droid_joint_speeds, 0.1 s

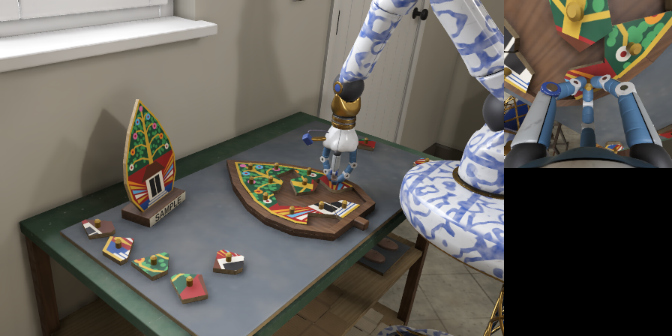R joints -26 34 -19 127 28 23 52, 411 55 51, -1 -1 -100, 37 -93 0, 7, tips 0 -11 146, 11 7 146, -9 5 146. Torso joints 508. Base. Camera -149 1094 653, 56 -69 -45, -75 -65 6

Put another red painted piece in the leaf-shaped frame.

[0.00, 0.00, 0.00, 0.00, 0.00, 0.00, 0.00, 0.94, 0.000, -0.043, 0.011, 0.044, 0.022, 0.016, -0.043, 0.022, 0.016, 0.000, 0.000, 0.000, 0.00]
